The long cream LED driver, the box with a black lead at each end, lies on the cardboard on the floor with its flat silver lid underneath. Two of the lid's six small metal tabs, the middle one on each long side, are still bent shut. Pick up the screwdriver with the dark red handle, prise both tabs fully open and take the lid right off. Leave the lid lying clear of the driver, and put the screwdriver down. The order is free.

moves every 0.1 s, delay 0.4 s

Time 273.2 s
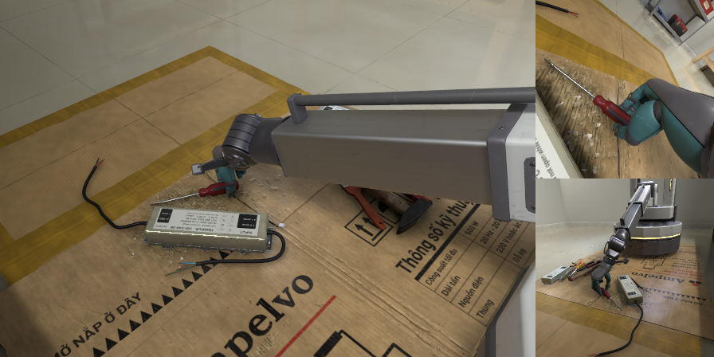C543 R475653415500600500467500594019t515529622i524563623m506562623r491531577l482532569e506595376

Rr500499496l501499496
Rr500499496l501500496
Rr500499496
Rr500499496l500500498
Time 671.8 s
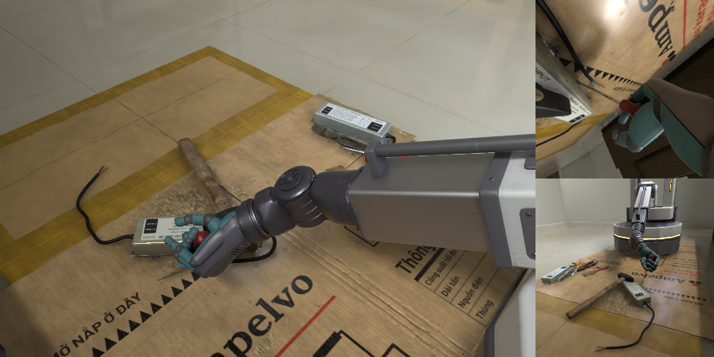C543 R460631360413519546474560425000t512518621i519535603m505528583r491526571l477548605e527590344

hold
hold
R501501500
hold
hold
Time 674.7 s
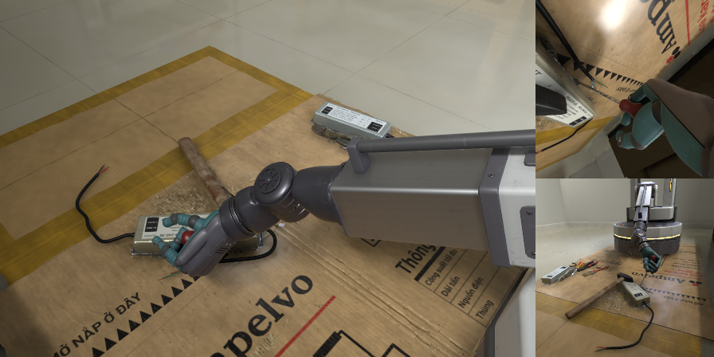C543 R456632361417527549476563426000t506519621i519531594m506527580r492526570l476547605e521588344

Rt498500499i500499496r499501493
R500506500501500501500i500499497r500501493
R501507499503500501500r501501492
R501507499504500501500
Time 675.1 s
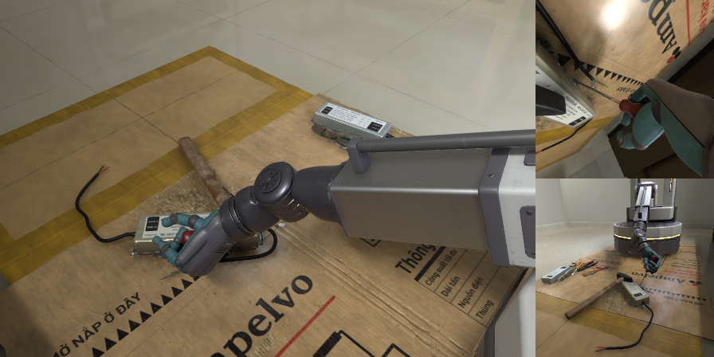C543 R456632361417527549476563426000t501520621i519531594m506527580r491526571l476547605e521588344

R501507499504500501500
R500508499503500501500
R500508499503501501500
R501507499503501501500
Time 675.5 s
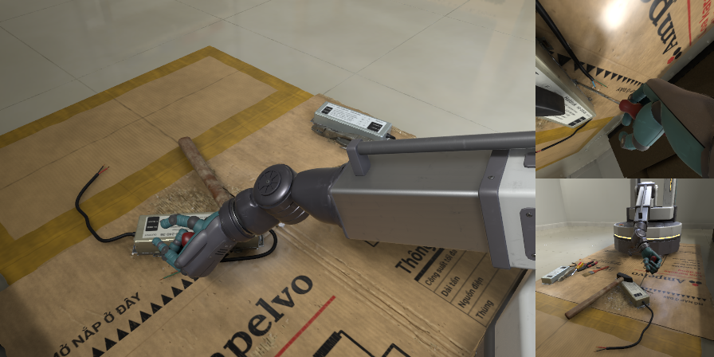C543 R456633360417525550476565427000t500520620i519531592m506527580r491526570l476547605e521588342

R501507499503500501500
R501507500502500501500t496501499r501500497
Rr502500496
Rr502500495
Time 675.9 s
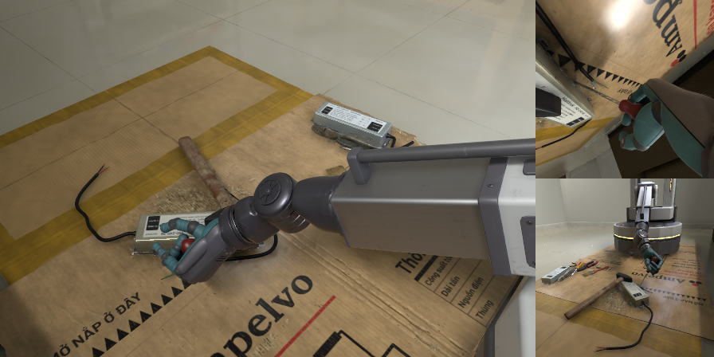C543 R456634359417523551476568431000t500520620i519531592m506527580r491526570l476547605e521590339

Rr502501492
hold
hold
hold
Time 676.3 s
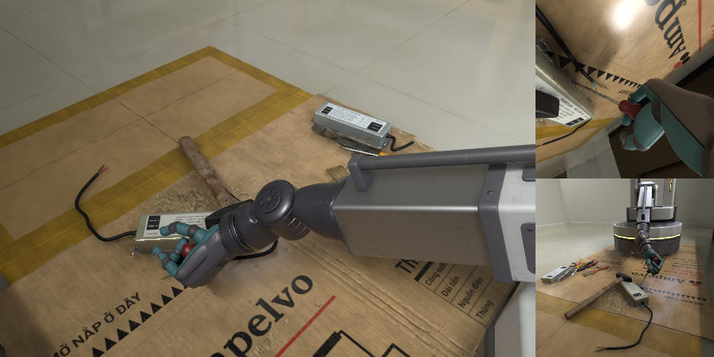C543 R456634358417522552476570433000t497521619i519531592m506527580r492526570l476547605e522590338

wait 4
R500505501501500501500
R500506500503500501500
R501507499504500501500
R501507499503500501500
R501507499503500501500
R501507499504500501500
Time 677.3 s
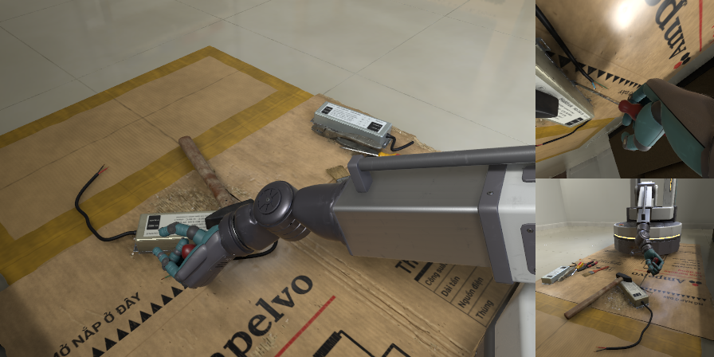C543 R456634358417520552476571434000t496521619i519531591m506527580r492526570l476547605e522590338

R501507499504500501500
R501506500503500502500
hold
R500505501
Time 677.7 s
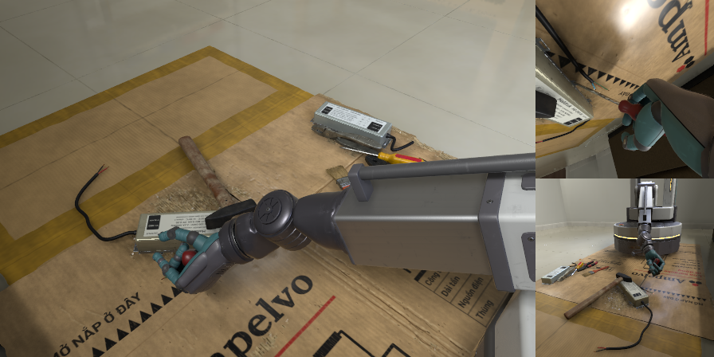C543 R456635357417518553476575438000t496521619i519531591m506527580r492526570l476547605e522592335

hold
hold
hold
hold
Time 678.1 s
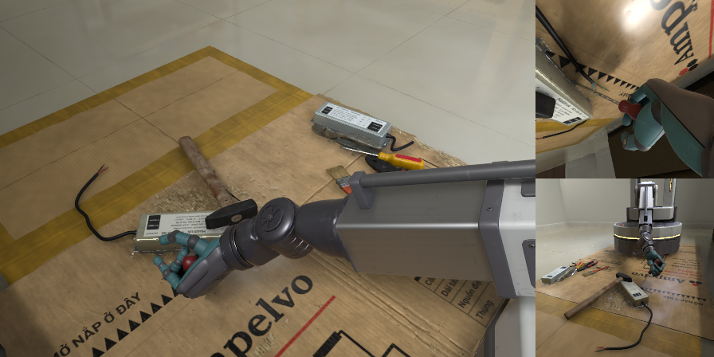C543 R456636356417516553476576440000t496521619i519531591m506527580r492526570l476547605e522593334

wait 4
R502505501501500501500
R503506500502499502500
R503507499503498503500
R503507499503498503500
hold
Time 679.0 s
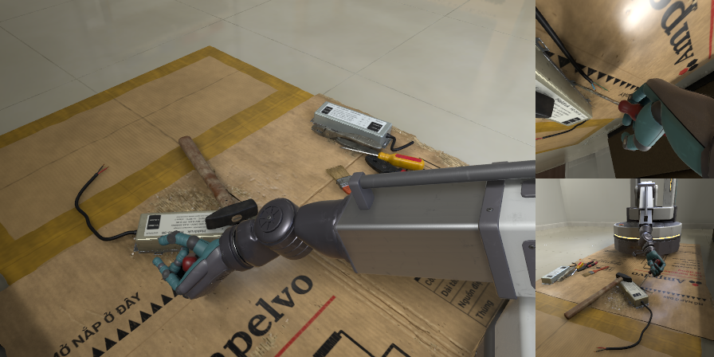C543 R456636356417515553476577440000t496521619i519531591m506527580r492526570l476547605e522593334

hold
hold
hold
hold
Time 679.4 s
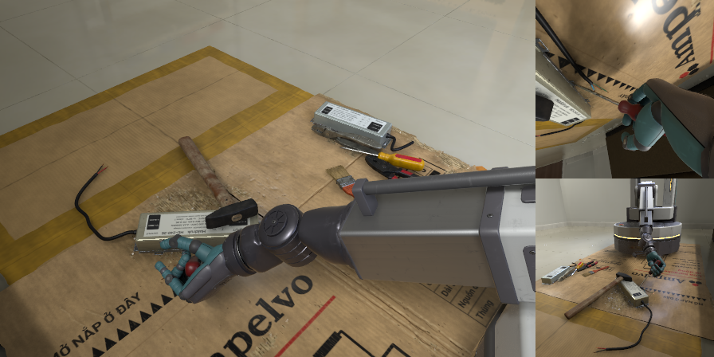C543 R457637355415512552476579443000t496521619i519531591m506527580r492526570l477547605e524595332

hold
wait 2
R500502503498500501500
R500501504496500501500
R500500505496500501500
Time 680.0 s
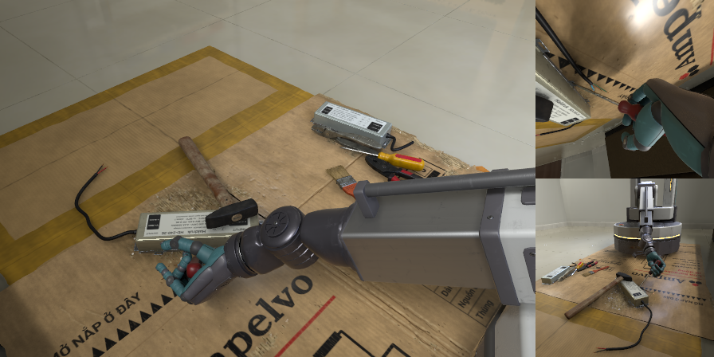C543 R457637355415511552476579443000t496521619i519531591m506527580r492526570l477547605e524595332

R500500505496500501500
R500500505495500501500
R500499505495500501500
R500499505495500501500t496501499r499501497
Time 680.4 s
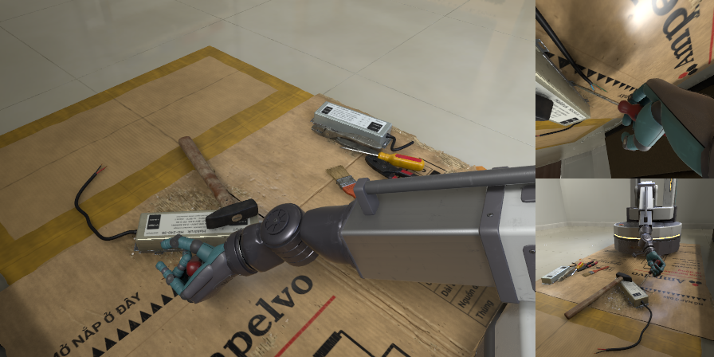C543 R457636355415513551476577441000t496521619i519531591m506527580r492526570l477548605e524594334

R500499505495501500500i500499498r499501495
R500499504495501500500i500499497r498502494
R500499504495500500500r499501493
R500498504495500500500r500501492
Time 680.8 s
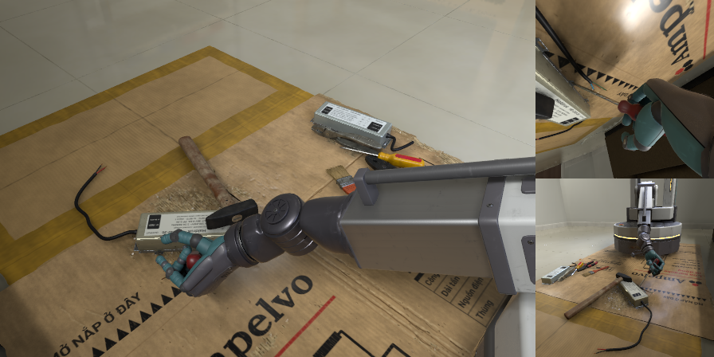C543 R457635356415515550476573437000t496521619i519531591m506527580r492526570l477548605e524592337

R501498503496500500500r501501491
R501499502497500500500
hold
hold
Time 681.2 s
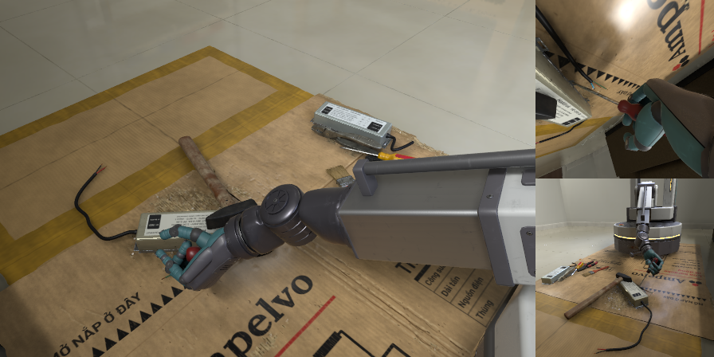C543 R457634358415518550476569432000t492522618i519530590m506527580r490526570l477548605e523591339

hold
hold
hold
hold
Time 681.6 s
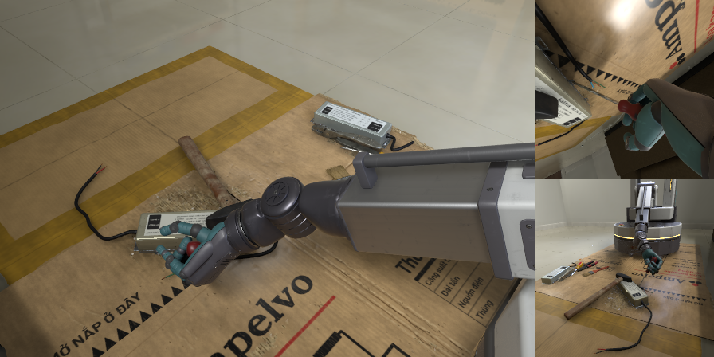C543 R457633358415519549476568430000t492522618i519530589m506527580r491527569l477548605e524591340

hold
R500499500498501499500
R500497500497501499500
R501495500
R501495501497500500500t499501499i500500498r501499502
R500495500497500500500t499502498m500500496r501498505
R500495500497500500500m500501497r501498506
R500495500497500499500i500499498m500501496
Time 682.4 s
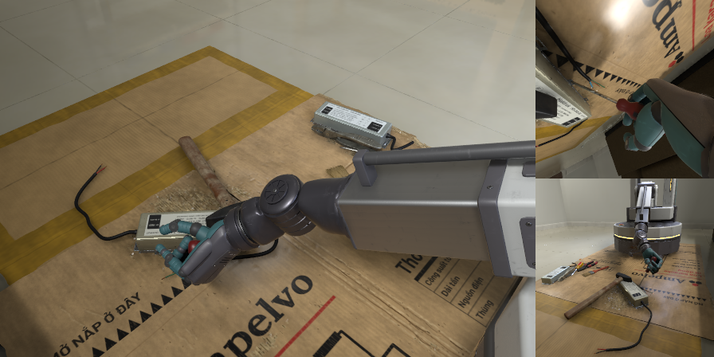C543 R457632358415521549476566429000t493522618i519530588m506527576r491527565l477548605e524589341

R500495500497500499500t500501500i500499497r500501500
Ri500500496r499501498
hold
hold
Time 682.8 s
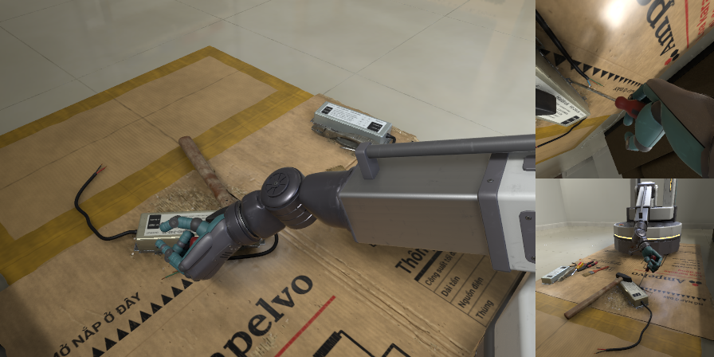C543 R457630359415523548476563427000t492524616i519530587m506528574r492525570l477548605e524587342

hold
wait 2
Rt499501499
hold
Rt500501499
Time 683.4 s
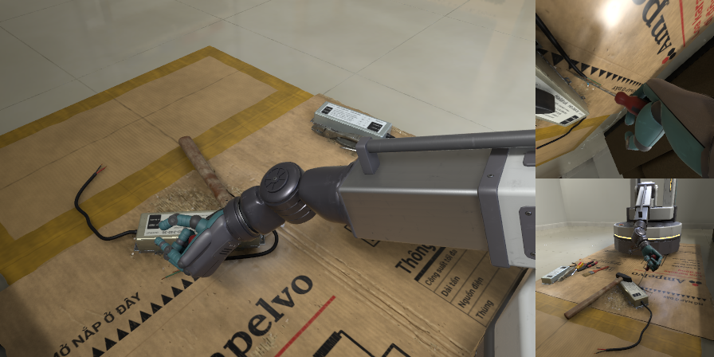C543 R457630358415524547476563426000t491525616i519530583m506528572r491526569l477548605e524586342

Rt503503502
Rt508521500
Rt513534494
Rt515537486
Rt517536479
Rt516534475i500500498
Rt515530473i500500497
Rt514528473
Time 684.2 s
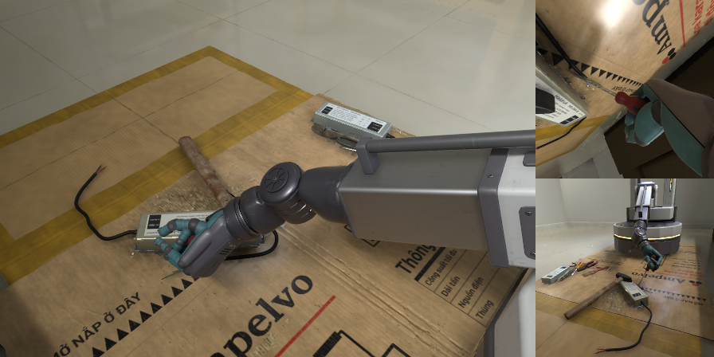C543 R457630358415524547476563426000t498541616i519530583m506531571r491526569l477548605e523586342

Rt514526474i500500497
Rt514525475i500500497
Rt513524477i500500496
Rt511523481
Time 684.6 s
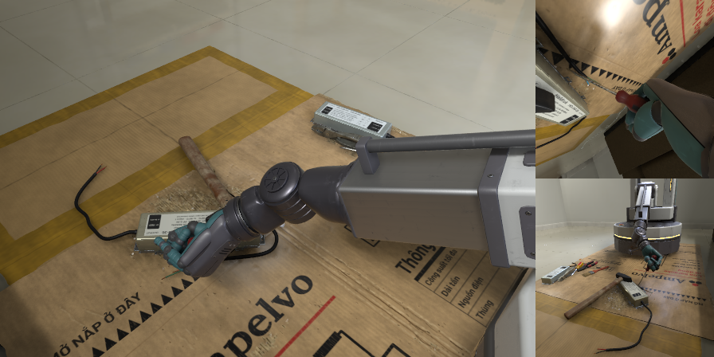C543 R457629358415524547476563426000t508558604i520530581m507533570r491526569l477548605e523586342

Ri499500496
Rt510522483i499500495
hold
Ri500500495
Rt511522482
hold
Ri499500495
hold
R501500500
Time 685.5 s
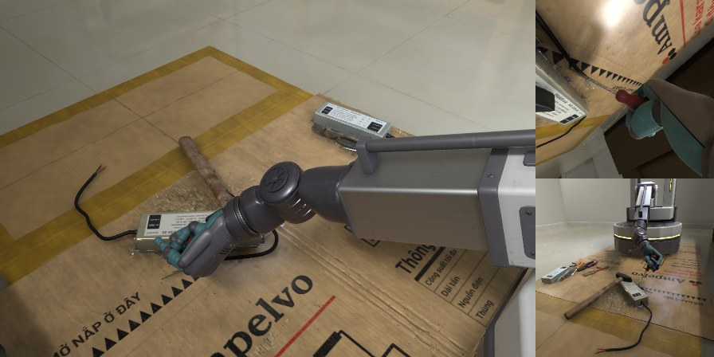C543 R457629358415524547476563426000t511560600i521533580m509533570r491526569l477548605e523586342

R501498499
R501496499
R500495499
R500494499
R500494499
R500495499
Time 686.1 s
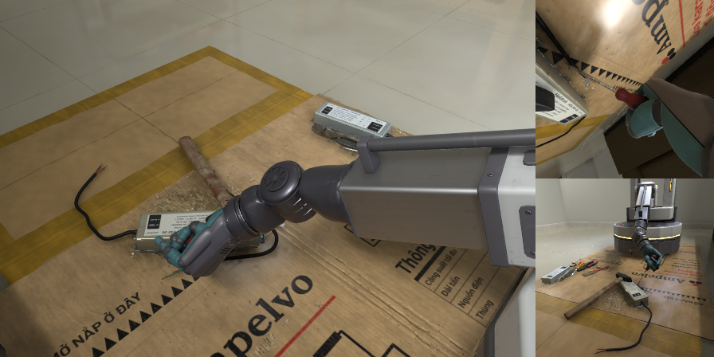C543 R457628358415524547476563426000t511561600i522533580m510533570r491526569l477548605e524585342

hold
Rt510521483
hold
Rt510521483
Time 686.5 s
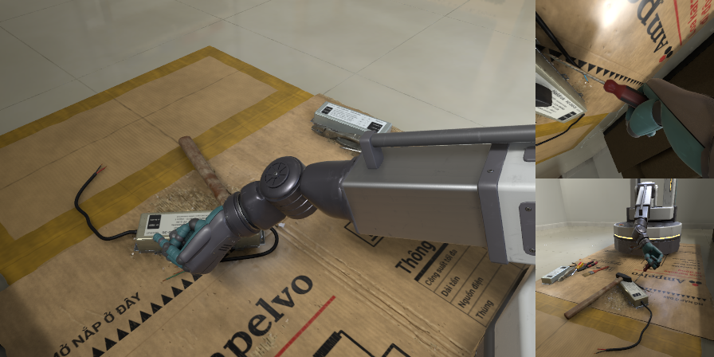C543 R457626358415524547476562426000t510561599i522534581m510533570r491526569l477548605e524583341

hold
hold
R500503501t510521482
R500504501
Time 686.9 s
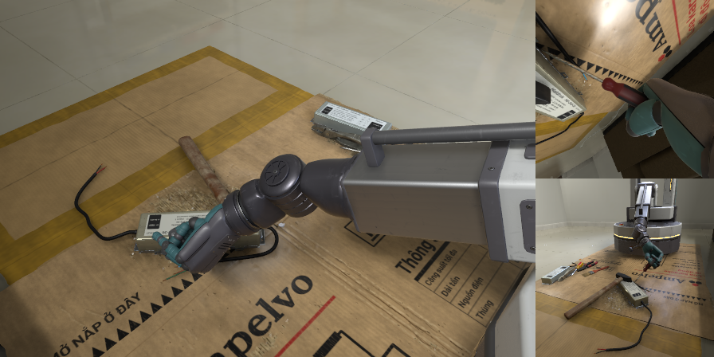C543 R457626358415524547476562426000t510561599i522534581m510533570r491526569l477548605e524583341

hold
hold
hold
hold
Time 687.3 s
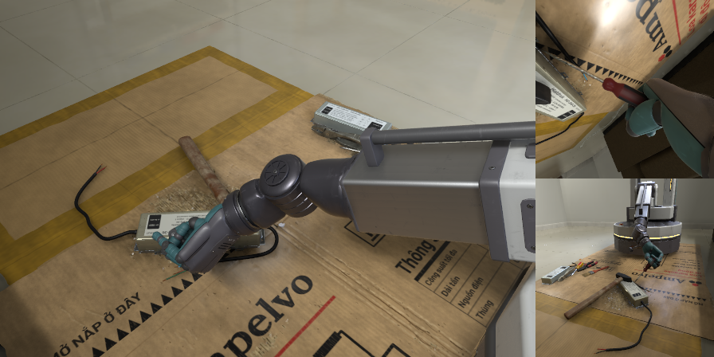C543 R457626358415524547476562426000t510561599i522534581m510533570r491526569l477548605e524584341

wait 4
Rt495500506i497495500m499500509r500501510
Rt485479514m499504514r500504513
Ri497495501r500504512
Rt492485507i497496501m499504513r500503510
Rt498492504i499497502m499500507r500501507
